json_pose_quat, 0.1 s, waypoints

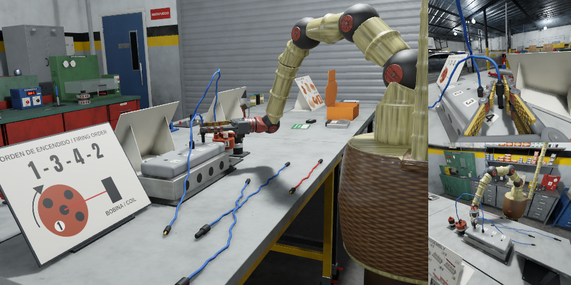R 781 -108 189, 72 69 0, 69 -72 1, 18. Base. Camera -94 1177 480, 53 -82 -22, -84 -54 -4
{"arm": {"position": [0.781, -0.108, 0.189], "rotation": [0.262, -0.654, -0.266, -0.658], "gripper": 0.018}, "base": [0.000, 0.000, 0.000]}

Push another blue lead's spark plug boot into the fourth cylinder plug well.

{"arm": {"position": [0.781, -0.109, 0.180], "rotation": [0.262, -0.654, -0.265, -0.658], "gripper": 0.000}, "base": [0.000, -0.001, 0.000]}
